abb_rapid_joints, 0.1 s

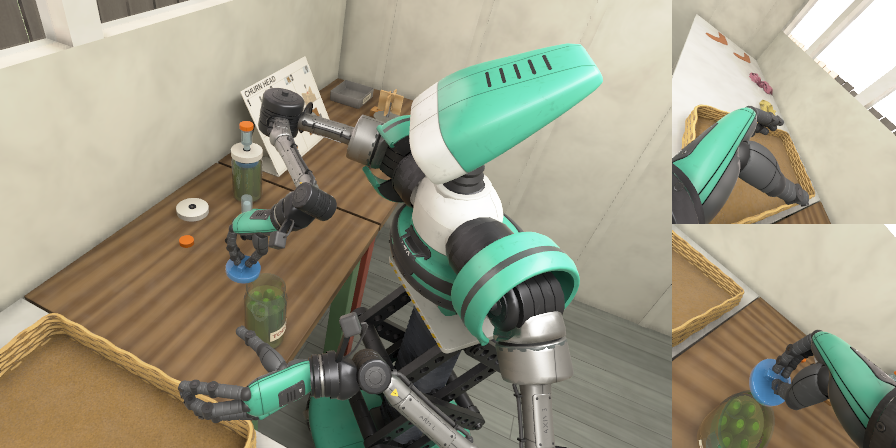R joints 106 37 -92 129 61 -115 123, 429 -108 221, 13 -6 -99, 77 -63 14, 6, tips 17 35 123, 25 55 125, 7 57 125, -10 43 56, -22 42 51. L joints 8 48 -6 140 8 -46 128, 515 168 299, 66 -74 -12, -75 -66 -1, 96, tips 15 11 123, 21 -105 124, 4 -105 125, -13 -106 122, -28 -104 102. Torso joints 245. Base. Camera 538 568 880, -32 -71 -63, -94 32 11
T_ROB_R: MoveAbsJ [106.4,36.6,-91.8,128.7,60.6,-115.0,123.5], vmax, fine, tool0;
T_ROB_R: g_MoveTo 6.3;
T_ROB_R: Set_thumb [16.9,34.7,123.0];
T_ROB_R: Set_index [25.0,55.3,124.9];
T_ROB_R: Set_middle [7.3,56.8,124.5];
T_ROB_R: Set_ring [-10.0,43.1,56.2];
T_ROB_R: Set_little [-21.9,41.8,51.0];
T_ROB_L: MoveAbsJ [7.8,48.0,-6.5,140.1,7.6,-45.8,127.7], vmax, fine, tool0;
T_ROB_L: g_MoveTo 96.0;
T_ROB_L: Set_thumb [15.1,11.0,123.1];
T_ROB_L: Set_index [21.1,-105.4,124.3];
T_ROB_L: Set_middle [4.0,-105.4,125.3];
T_ROB_L: Set_ring [-12.5,-105.9,121.6];
T_ROB_L: Set_little [-28.1,-104.4,102.2];
Set_torso [245.5];
Set_base [0.0,0.0,0.0];

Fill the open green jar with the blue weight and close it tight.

T_ROB_R: MoveAbsJ [114.0,29.0,-95.5,126.4,75.0,-114.9,134.1], vmax, fine, tool0;
T_ROB_R: g_MoveTo 0.0;
T_ROB_R: Set_thumb [20.4,58.8,112.9];
T_ROB_R: Set_index [20.8,42.8,119.8];
T_ROB_R: Set_middle [5.8,46.1,118.7];
T_ROB_R: Set_ring [-10.2,42.5,55.9];
T_ROB_R: Set_little [-21.5,41.8,50.9];
T_ROB_L: MoveAbsJ [5.2,47.2,-12.4,140.0,5.3,-40.1,125.7], vmax, fine, tool0;
T_ROB_L: Set_thumb [15.0,11.0,123.1];
T_ROB_L: Set_index [21.1,-104.6,124.2];
T_ROB_L: Set_middle [4.0,-105.2,125.3];
Set_torso [246.6];
Set_base [0.1,0.0,0.0];
